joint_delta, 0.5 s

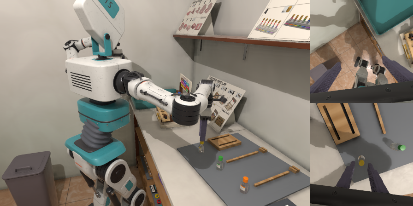R joints 103 108 -104 124 -94 90 -105, 269 -477 903, 0 0 -100, -86 -52 0, 40. L joints 129 60 -98 116 -61 105 -91, 351 266 1116, 0 0 -100, 51 -86 0, 128. Torso joints 359. Base. Camera -528 -824 1407, 72 59 -36, 63 -78 -1

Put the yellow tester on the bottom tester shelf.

R471495465493473442502494 B500500500
